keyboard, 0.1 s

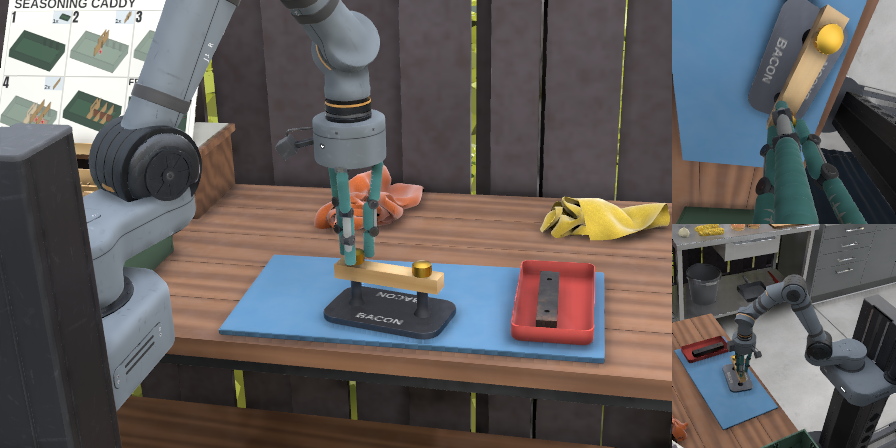R -2 568 1306, 0 100 0, 66 0 -75, 26. Camera 674, -2 37 93, 100 5 0

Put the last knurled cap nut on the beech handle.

> e12 x4
